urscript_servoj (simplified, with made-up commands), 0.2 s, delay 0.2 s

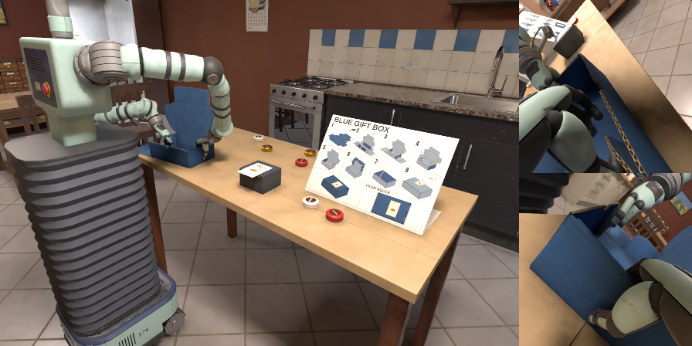R joints 82 41 -128 77 1 41 39, 429 -134 27, -2 14 -99, -16 98 14, 3, tips 12 30 104, 18 45 105, 0 46 105. L joints 23 25 -43 108 71 -81 -2, 341 20 51, 0 0 -100, -20 98 0, 28, tips 12 -11 91, 13 -67 92, 5 -37 62. Torso joints 328. Base. Camera -392 -1217 545, 68 61 -41, 67 -74 1
right: servoj([1.4368, 0.7089, -2.2394, 1.3430, 0.0261, 0.7084, 0.6881])
right: rq_move(246)
right: set_thumb([0.012, 0.030, 0.104])
right: set_index([0.018, 0.045, 0.105])
right: set_middle([0.000, 0.046, 0.105])
left: servoj([0.3958, 0.4391, -0.7581, 1.8869, 1.2364, -1.4172, -0.0294])
left: rq_move(165)
left: set_thumb([0.012, -0.011, 0.091])
left: set_index([0.013, -0.067, 0.092])
left: set_middle([0.005, -0.037, 0.062])
set_torso([0.328])
set_base([0.000, 0.000, 0.0000])

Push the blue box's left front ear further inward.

right: servoj([1.4346, 0.7069, -2.2391, 1.3389, 0.0265, 0.7094, 0.6884])
right: rq_move(255)
right: set_thumb([0.017, 0.064, 0.084])
right: set_index([0.016, 0.021, 0.091])
right: set_middle([0.004, 0.033, 0.098])
left: servoj([0.4502, 0.5112, -0.7383, 1.8292, 1.4100, -1.4094, -0.2045])
left: rq_move(167)
left: set_thumb([0.012, -0.011, 0.090])
set_base([0.000, 0.000, -0.0002])
